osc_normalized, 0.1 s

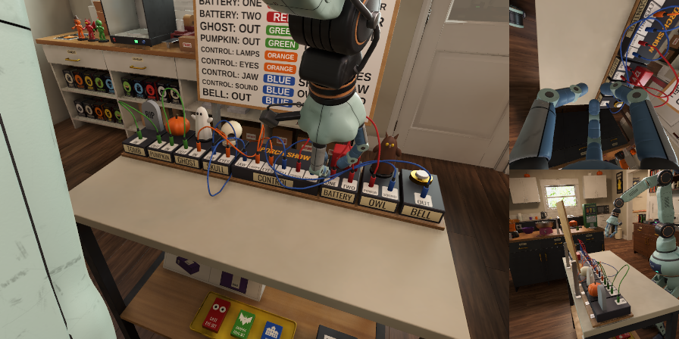R 401 -103 216, 34 -6 -94, 91 -22 34, 22, tips 0 -19 146, 17 10 146, -16 10 146. Base. Camera -41 -135 491, 77 30 -56, 36 -93 0

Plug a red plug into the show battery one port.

done
